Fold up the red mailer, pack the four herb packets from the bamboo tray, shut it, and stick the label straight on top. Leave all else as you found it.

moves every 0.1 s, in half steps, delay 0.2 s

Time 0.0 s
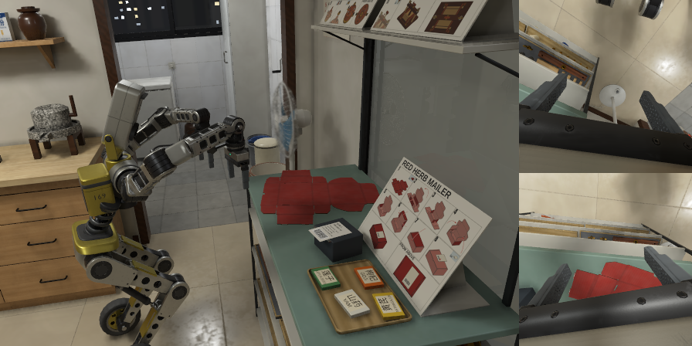C523 R471653585500600500452500588110e413616545 L429665667500600500452500588110e378622716

hold
R500498500 L500498500
R500490500e500490500 L500490500e500490500
R500480500e500480500 L500480500e500480500
R500472500e500470500 L500472500e500470500
R500464500e500464500 L500464500e500464500
R500454500e501458502 L500454500e499458498
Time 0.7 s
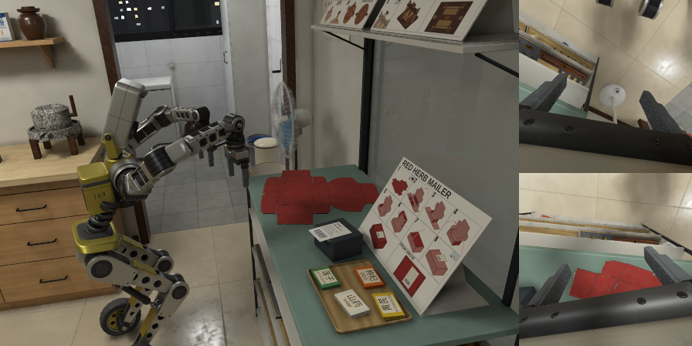C523 R471650585500600500452500588110e413612545 L429662667500600500452500588110e378618715

R500450500e500456503 L500450500e500456497
R500454500e500456503 L500454500e499458498
R500458500e500458500 L500458500e500460500
R500460500e500460500 L500460500e500460500
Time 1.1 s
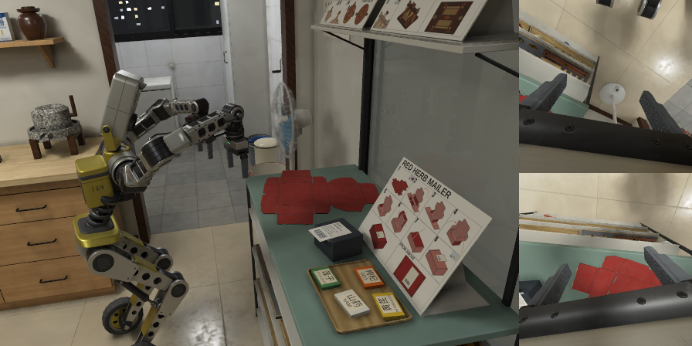C523 R471640585500600500452500588110e413602546 L429651667500600500452500588110e378608715

R500460500e500460500 L500460500e500460500
R500462500e500460500 L500462500e500460500
R500460500e500460500 L500460500e500460500
R500460500e500460500 L500460500e500460500
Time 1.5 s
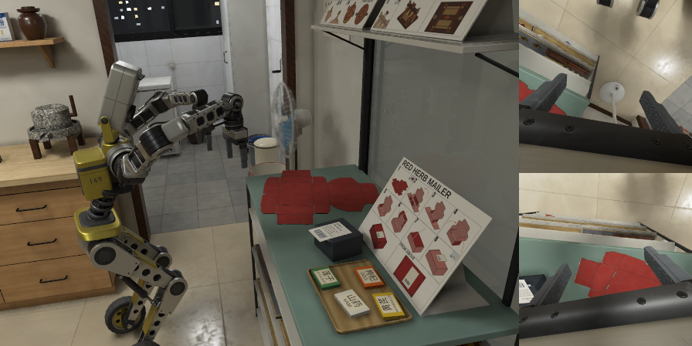C523 R471631585500600500452500588110e413593546 L429642667500600500452500588110e378600715

R500458500e500460500 L500458500e500460500
R500460500e500460500 L500460500e500460500
R500464500e500462500 L500464500e500460500
R500464500e500462500 L500464500e500462500
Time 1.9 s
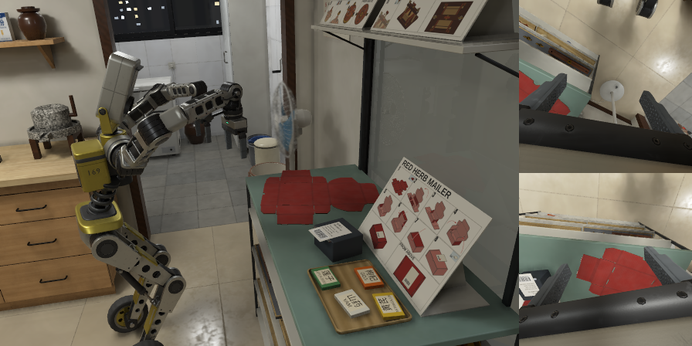C523 R471622585500600500452500588110e413584546 L429633667500600500452500588110e378591715

R500460500e500462500 L500460500e500462500
R500462500e500462500 L500462500e500462500
R500464500e502462499 L500464500e501462502
R500460500e500460500 L500460500e500460500
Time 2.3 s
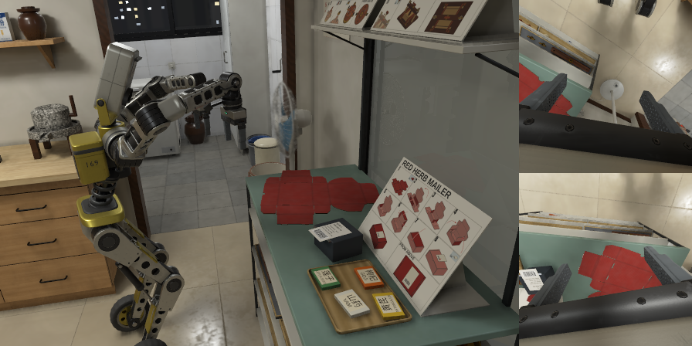C523 R471614585500600500452500588110e413576546 L429625667500600500452500588110e378582715

R500460500e500460500 L500460500e500460500
R500460500e500460500 L500460500e500460500
R500460500e500460500 L500460500e500460500
R500460500e500460500 L500460500e500460500
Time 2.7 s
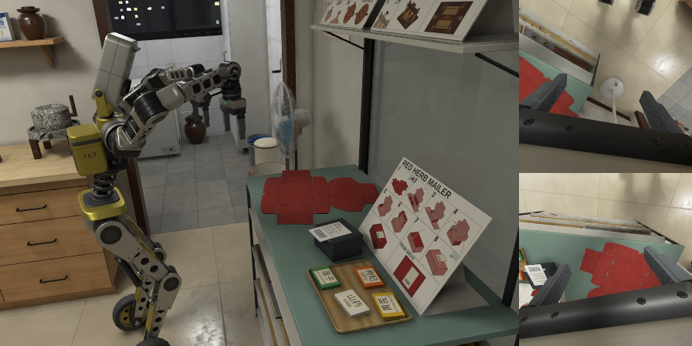C523 R471605585500600500452500588110e413567546 L429617667500600500452500588110e378574715

R500462500e500460500 L500462500e500460500
R500464500e499462498 L500464500e501462502
R500470500e500464497 L500470500e501464502
R500478500e502472496 L500478500e502470503
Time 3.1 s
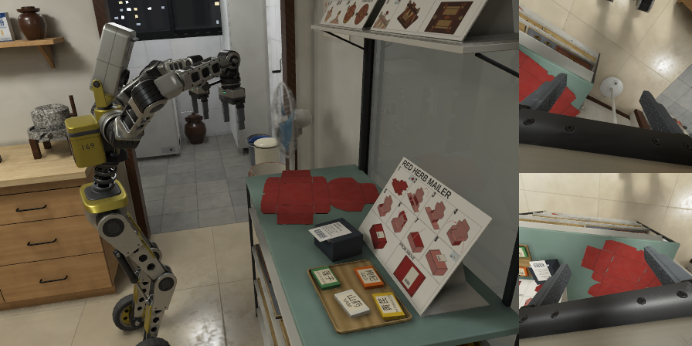C523 R471597585500600500452500588110e413559546 L429608667500600500452500588110e378565715

R500488500e500484497 L500488500e501484502
hold
hold
hold
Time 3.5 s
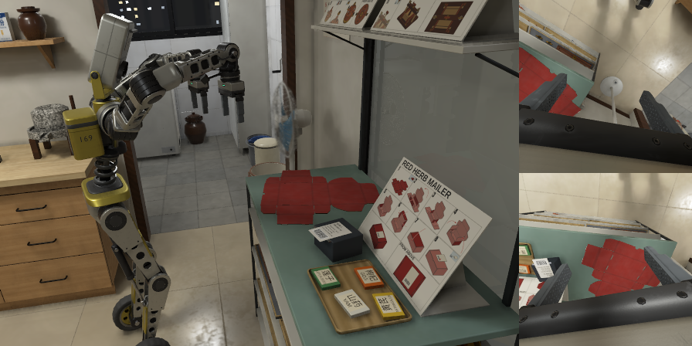C523 R470593585500600500452500588110e413555545 L429604667500600500452500588110e378561716

hold
R500498500
B500500497
B499500489
B499500476
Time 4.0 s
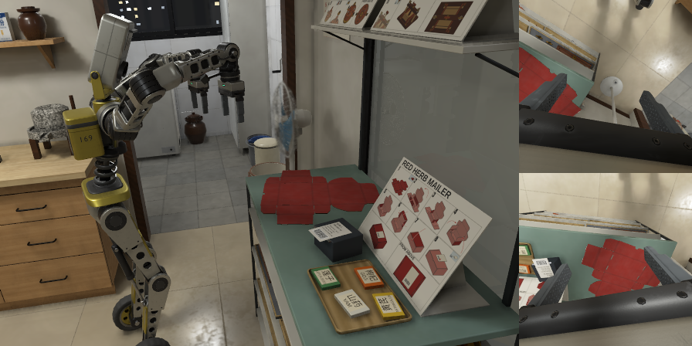C523 R471593585500600500452500588110e412555545 L429604667500600500452500588110e378561715

R498500497 L500498497 B498500462
R499500496 B498500449
B497500440
L499500498 B497500433
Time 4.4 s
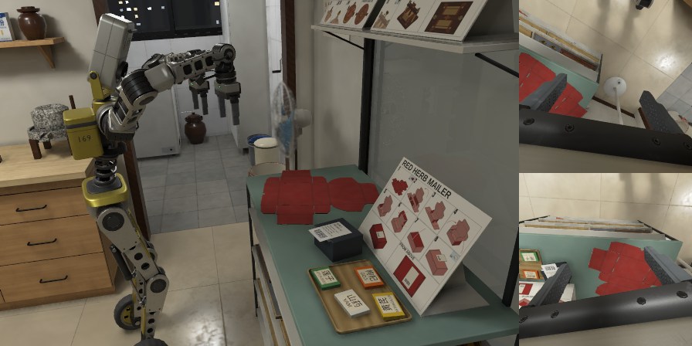C523 R465593573500600500460500592110e402555536 L432604658500600500460500591110e386561710

B497500428
R499500498 B497501426
B496501427
B496500430
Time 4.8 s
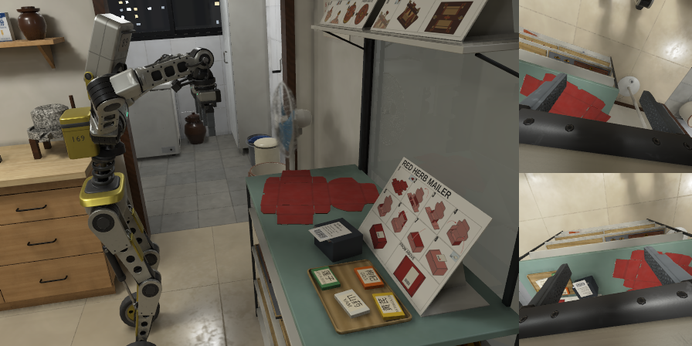C523 R448593546500600500480500598110e378555524 L433604636500600500479500598110e400561696

R498498501 B497500436
B498500445
B498500456
R502498503 B499500468
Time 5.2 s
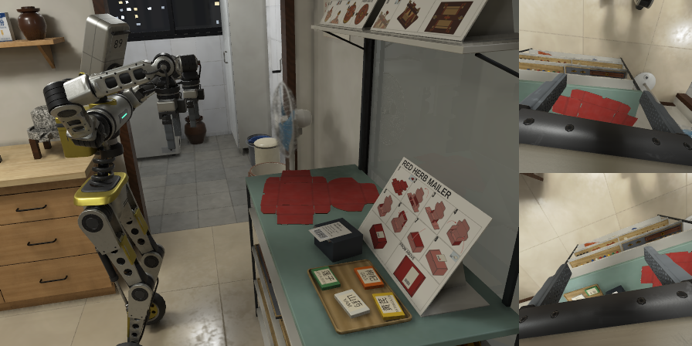C523 R426593524500600500500500600110e354555517 L430604615500600500500500600110e409561682

B499500481
R504500502 L501500502 B502500494
L502500503 B509500500
B520500501
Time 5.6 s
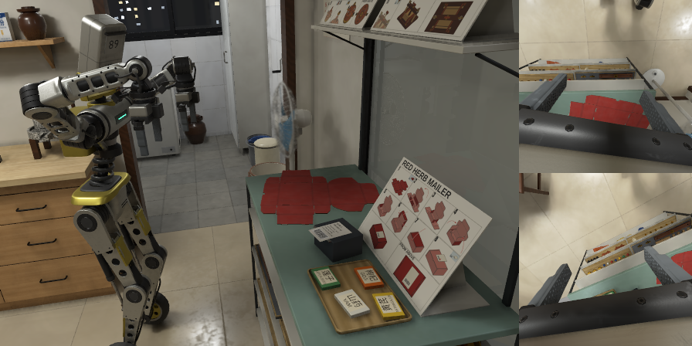C523 R416592516500600500509500600110e347555515 L428604607500600500508500600110e412561677

B533500500
B544500500
B552500500
B558500500
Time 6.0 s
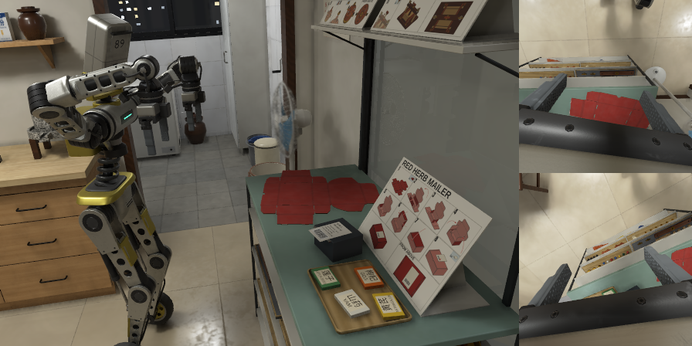C523 R427592516500600500508500600110e360555514 L438604607500600500508500600110e425561676

B562500499
B564500499
B564500500
B561500500
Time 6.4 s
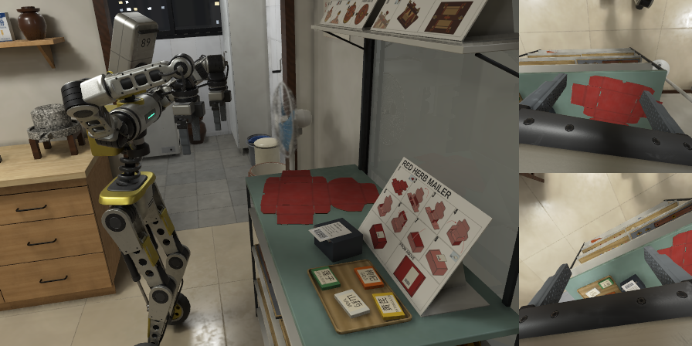C523 R450592514500600500508500600110e380555513 L461604605500600500508500600110e445561674

B555500500
B547500500
B538500500
B528500500
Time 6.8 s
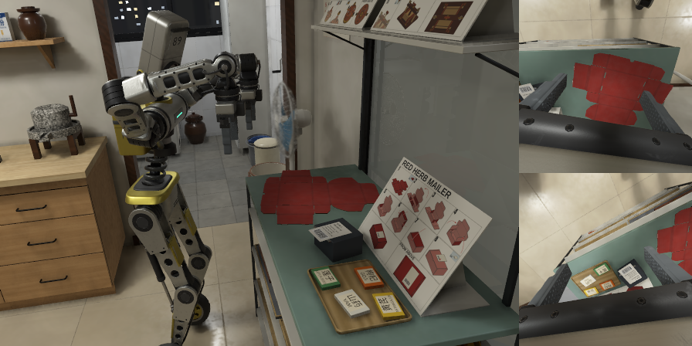C523 R477593511500600500508500600110e406555511 L488604603500600500508500600110e471561672

B516500500
hold
hold
hold
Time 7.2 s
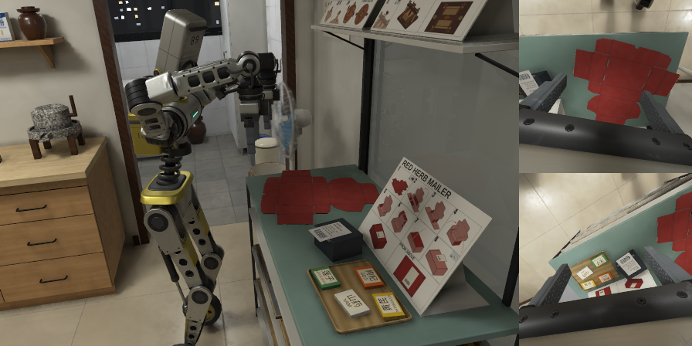C523 R490593510500600500508500600110e419555510 L501604601500600500508500600110e485561671

hold
hold
hold
hold
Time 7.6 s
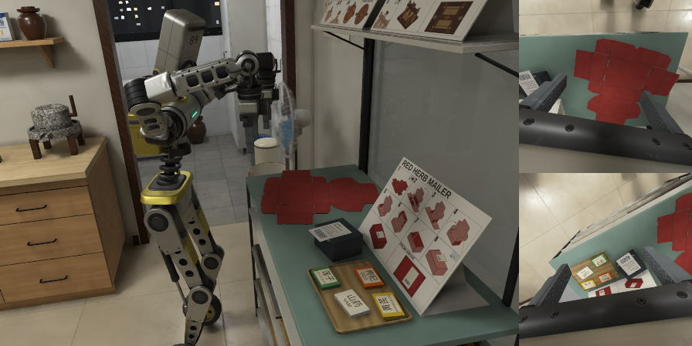C523 R489593510500600500508500600110e419555510 L500604601500600500508500600110e484561671

L503530535500500500478
L506558570500500500460
L506570584500500500470
L505568583500500500472
